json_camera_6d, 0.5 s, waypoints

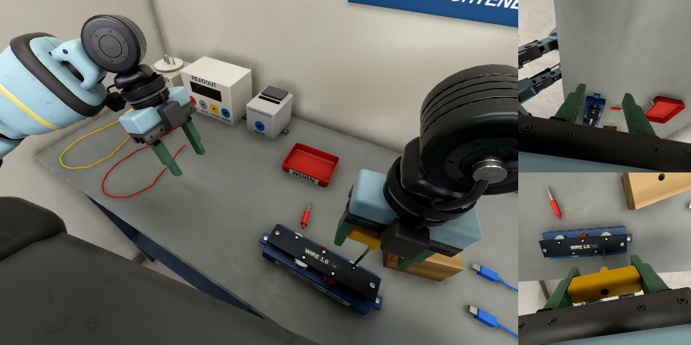R 157 104 326, 0 65 76, 93 29 -24, 75. L -139 -27 455, 29 75 60, 52 -65 56, 56. Base. Camera 485, 0 -65 -76
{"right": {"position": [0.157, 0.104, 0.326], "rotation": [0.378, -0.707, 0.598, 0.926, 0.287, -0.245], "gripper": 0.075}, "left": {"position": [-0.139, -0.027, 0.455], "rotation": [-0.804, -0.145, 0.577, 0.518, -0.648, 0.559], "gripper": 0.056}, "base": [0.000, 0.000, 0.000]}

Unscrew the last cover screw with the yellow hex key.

{"right": {"position": [0.186, 0.124, 0.321], "rotation": [0.989, -0.119, 0.093, 0.150, 0.753, -0.640], "gripper": 0.064}, "left": {"position": [-0.139, -0.027, 0.455], "rotation": [-0.800, -0.146, 0.582, 0.522, -0.647, 0.555], "gripper": 0.056}, "base": [0.000, 0.000, 0.000]}
